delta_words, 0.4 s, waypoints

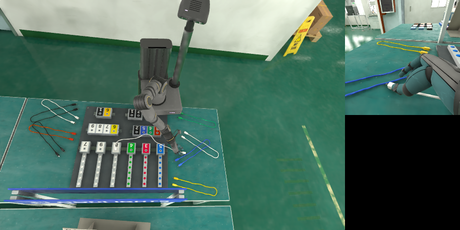R 276 1341 417, 73 68 -3, -5 0 -100, 11, tips 13 22 105, 13 56 105, 6 36 62. Base. Camera 1366, 13 88 46, 99 -15 0

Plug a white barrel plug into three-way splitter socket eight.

R right 4 down 27 away 5 cw 1 open 1t500500500i500500500m500500500 B500500500
